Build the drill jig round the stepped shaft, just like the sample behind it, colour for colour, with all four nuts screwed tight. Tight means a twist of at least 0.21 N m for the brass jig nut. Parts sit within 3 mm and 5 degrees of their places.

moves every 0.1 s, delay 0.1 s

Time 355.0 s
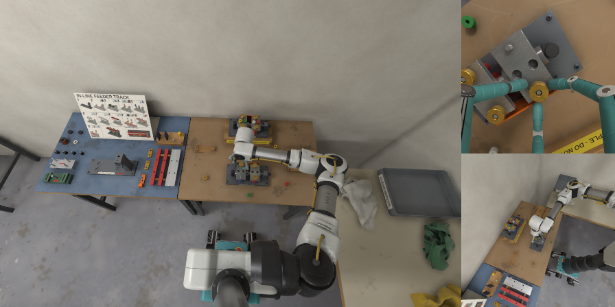C563 R520766370500600500441500580034t500476700i520512699m480512700e598677324

R499499499500427500500e500486504
R499498499500427499500
R499498499500427499500
R499499499500427500500
R499499499500427500500e500487503
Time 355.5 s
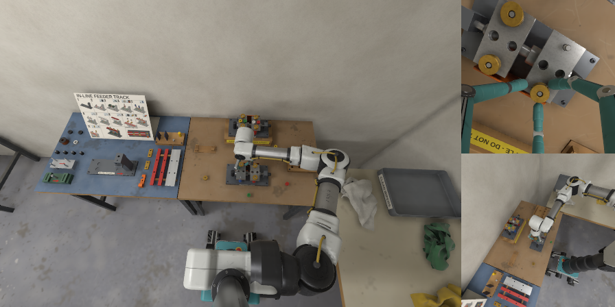C563 R520766370500600500401500485034t500476700i520512699m480512700e598672326

R499499499500427500500
R499499499500427500500
R499499499500427500500
R499499499500427500500e498489503
R499499499500427500500
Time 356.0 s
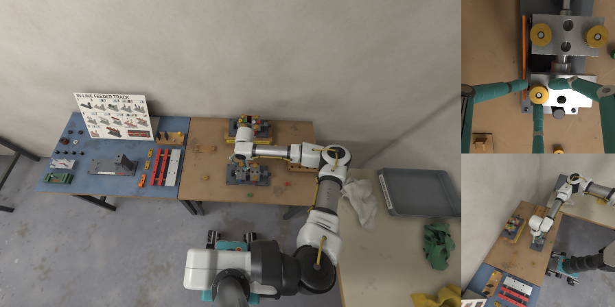C563 R520766370500600500468500405034t500476700i520512699m480512700e597667327

R499499499500427500500
R499498499501427500500e499489502
R500499499501427500500
R499498499501431500500
R499499499500451500500
